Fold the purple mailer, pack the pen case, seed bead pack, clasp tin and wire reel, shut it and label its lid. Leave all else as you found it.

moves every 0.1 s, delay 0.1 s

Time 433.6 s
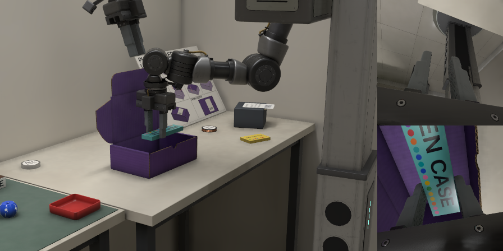C515 R477614653499600500581500442039e552568667 L470547593528595487542500591025e439457546

R496516496504500504500
R494532493507500508500
R496541495506499507500
R498541499
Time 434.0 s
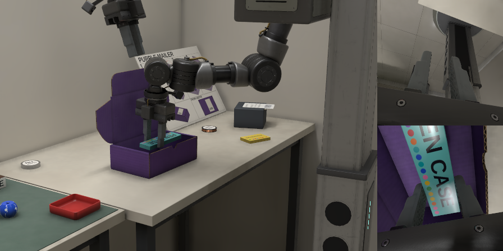C515 R475624651492599507581510442039e554569669 L470547593528595487542500591025e439457546

R499534500
R499525500
R499512500
R500504500
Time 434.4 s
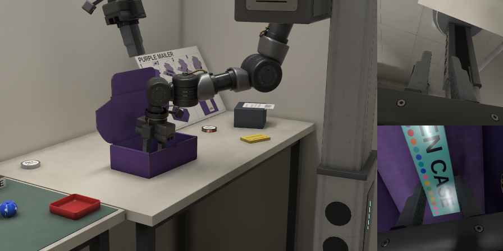C515 R474635651492599507581511443039e553569667 L470547593528595487542500591025e439457546

hold
hold
hold
R500500500500500500512
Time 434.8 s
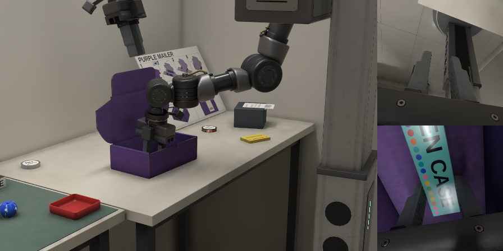C515 R474635651492599507581511443039e553569667 L470547593528595487542500591025e439457546

hold
hold
hold
hold
Re499500505
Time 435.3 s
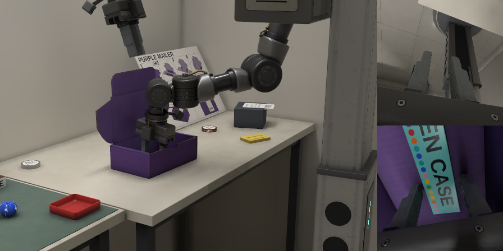C515 R474635651492599507581511443051e553569667 L470547593528595487542500591025e439457546

Re498499509
Re497499511
Re495498510
Re494498510
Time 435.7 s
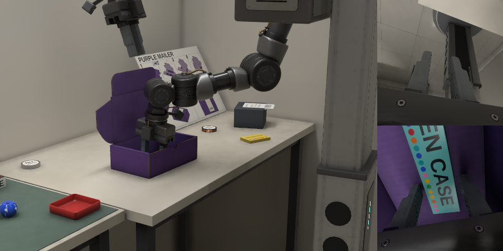C515 R474635651491599507581511443051e552568671 L470547593528595487542500591025e439457546

Re492497510
Re490496510
Re489495510
Re487494510
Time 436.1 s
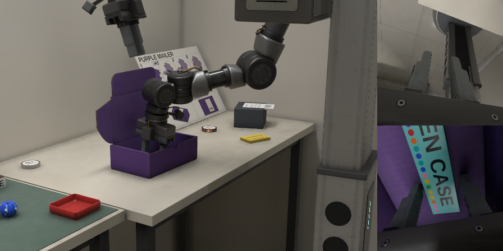C515 R474635651491599507581511443051e549567675 L470547593528595487542500591025e439457546

Re485493510
Re483491511
Re482490511
Re481488512
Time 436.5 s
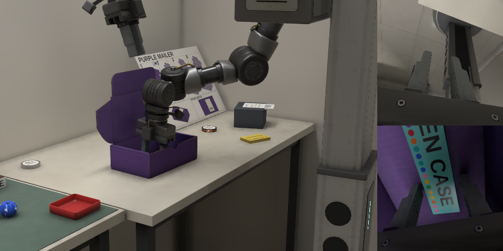C515 R474635651491599507581511443051e544564678 L470547593528595487542500591025e439457546

Re479487512
Re478485513
Re478484513
Re478483512
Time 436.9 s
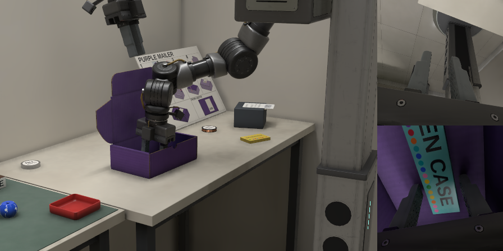C515 R474635651491599507581511443051e534558685 L470547593528595487542500591025e439457546

Re478482511
Re478480510
Re478479509
Re478479507
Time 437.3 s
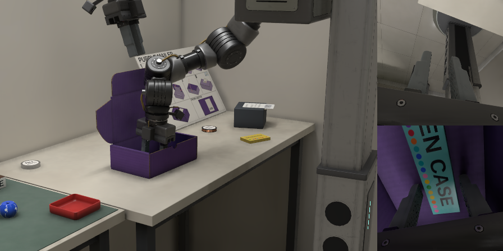C515 R474635651491599507581511443051e525550689 L470547593528595487542500591025e439457546

Re478479506
Re479478504
R500487500501500501500e483479506
R501466499502500502500e488482511
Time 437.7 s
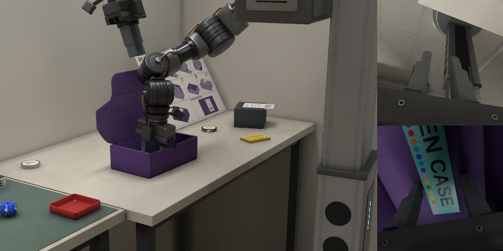C515 R475635651492599507581511443051e517541691 L470547593528595487542500591025e439457546

R505450499502500503500e488480516
R511446501503501505500e484473517
R521450506504502507500e480464518
R532458511505502508500e477455516
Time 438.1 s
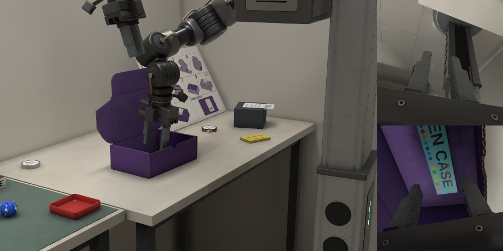C515 R478616651485598510580518442051e511531699 L470547593528595487542500591025e439457546

R541471520505503507500e478453514
R545482528504504506500e484458514
R546491535502505504500e490465515
R544496536500505503500e494471514
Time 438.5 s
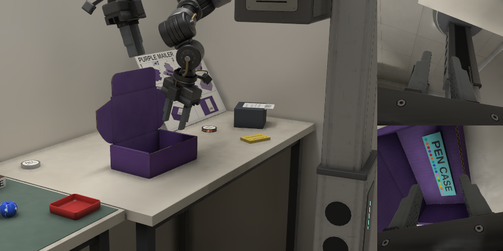C515 R494605661476596517575529440051e504514705 L470547592528595487542500591025e439457546

R543499537500505502500e495475510
R544500538500505502500e499484510
R544499538500505502500e507497515
R543499537500505502500e512507519
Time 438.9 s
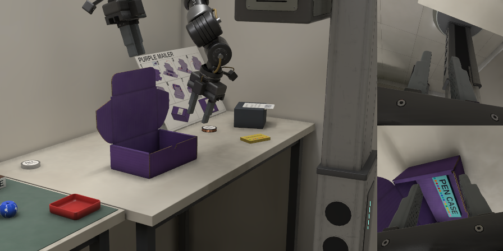C515 R512604676473595519569532435051e504508710 L470547593528595487542500591025e439457546

R534499528500504501500
R518500515
hold
hold
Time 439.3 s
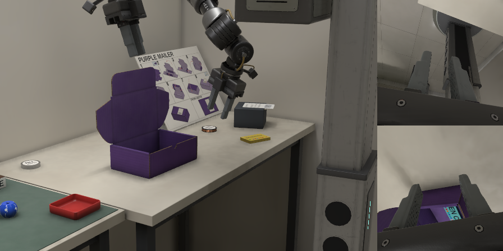C515 R523604686473594520565533432051e507510715 L470547593528595487542500591025e439457546

R499500498
hold
R502501501
R505503503500501499500
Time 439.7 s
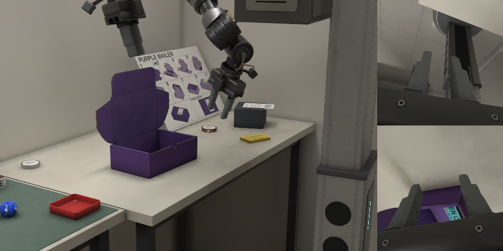C515 R522604686473594520565533432051e507510714 L470547593528595487542500591025e439457546

R508505504499502497500
R512507505499503495500e515506520
R517509508498503493500e523508527
R522511510498504492500e528510532
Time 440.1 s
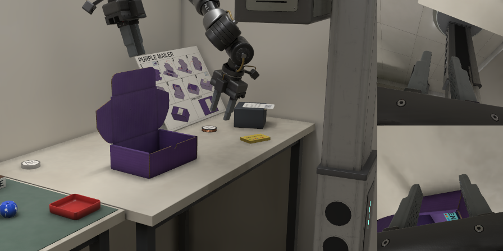C515 R526606687478596520565529430051e513512721 L470547593528595487542500591025e439457546

R525512511497505491500e533510536
R527512512495505491500e541508538
R528512513494505491500e548508540
R528511515494505491500e555507542
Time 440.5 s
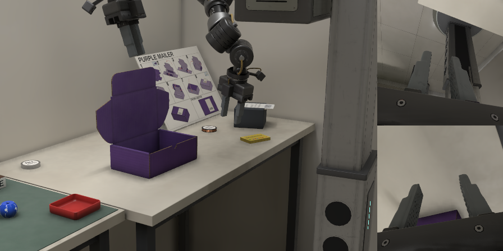C515 R536611692492598516563518424051e528516737 L470547593528595487542500591025e439457546

R527510517493506492500e559504539
R526508520493505493500e563500537
R525506523493505495500e566496534
R523504526493504497500e567492529
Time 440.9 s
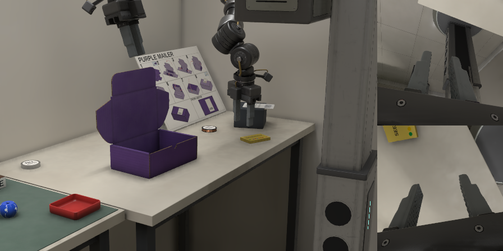C515 R547615699504600507558504419051e553516751 L470547593528595487542500591025e439457546

R521502529494503499500e566489524
R519500532496502501500e564486519
R518498533497502502500e560484514
R517496533498501502500e554482510
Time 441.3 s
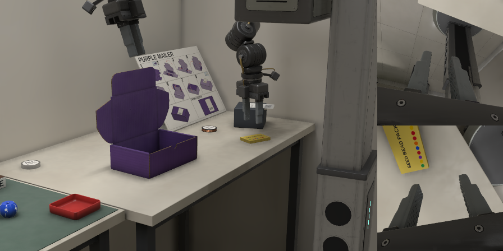C515 R555616712505600500555497416051e578511760 L470547593528595487542500591025e439457546

R516494533499501502500e548481507
R514494530500500503500e540482504
R512495525501500503500e532485502
R509495520e524488501
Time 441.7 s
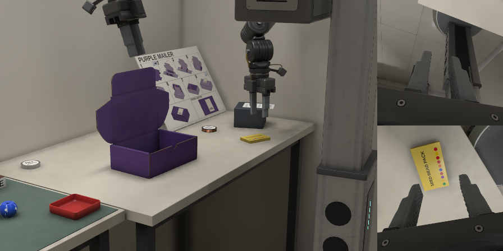C515 R561614725502600499554498416051e595504762 L470547593528595487542500591025e439457546

R506496514501499501500
R503498507
hold
hold
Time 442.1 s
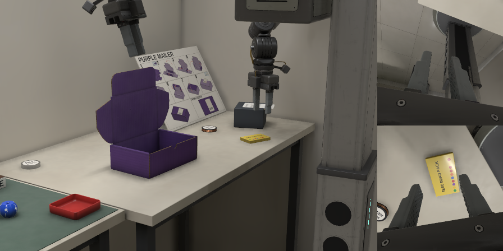C515 R564612730500600500555500416051e599502762 L470547593528595487542500591025e439457546

hold
hold
hold
R501499500
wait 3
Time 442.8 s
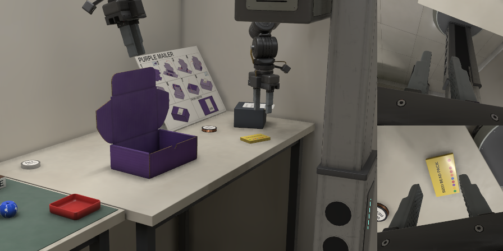C515 R564612730500600500555500416051e599502762 L470547593528595487542500591025e439457546

R493519494500501500528
R486538490
R484547489500500500500
R487545492
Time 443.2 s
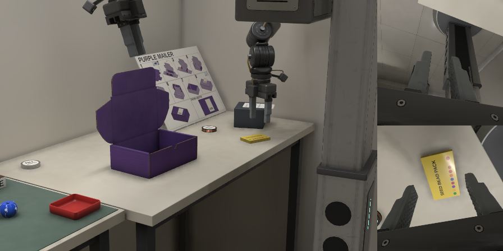C515 R560622727500600500554500416073e594507761 L470547593528595487542500591025e439457546

R493536495
R498526498
R501513500
R501505499
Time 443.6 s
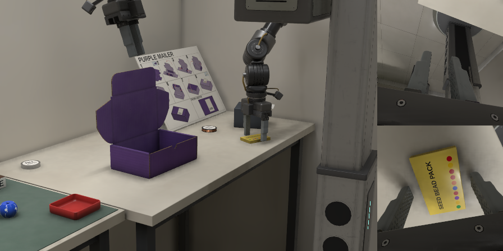C515 R558636725500600500554500416079e587518757 L470547593528595487542500591025e439457546

R500500500
hold
hold
hold
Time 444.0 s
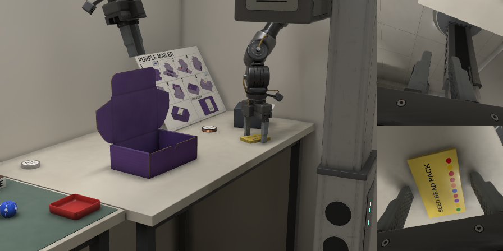C515 R558636725500600500554500416079e587519757 L470547593528595487542500591025e439457546

R500500500500500500472
hold
hold
hold
hold
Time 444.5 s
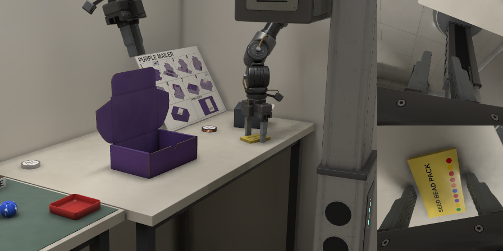C515 R558636725500600500554500416055e587519757 L470547593528595487542500591025e439457546

hold
R500496500
R498478498
R493460494e502479509
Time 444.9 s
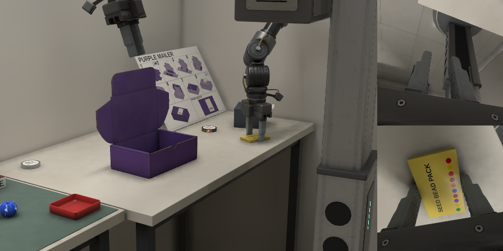C515 R558633725500600500554500416054e588517758 L470547593528595487542500591025e439457546

R480460482500497500500e485486506
R467470472500494500500e464499499
R459479465500493500500
R456484464500493500500
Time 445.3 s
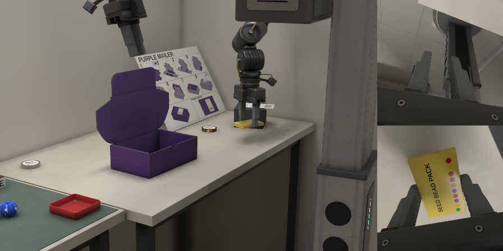C515 R547620715499600500560500420054e577515758 L470547593528595487542500591025e439457546

R457486463500494499500
R457486463500494500500
R457485463500494500500e438504477
R458486463500494500500e439501473
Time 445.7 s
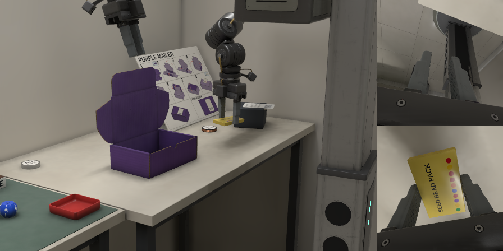C515 R531615702500600500566500425054e560518753 L470547593528595487542500591025e439457546

R457485463500493500500
R457486462500493500500e442493468
R457489463500494500500e443488465
R457492462500494500500e448490462
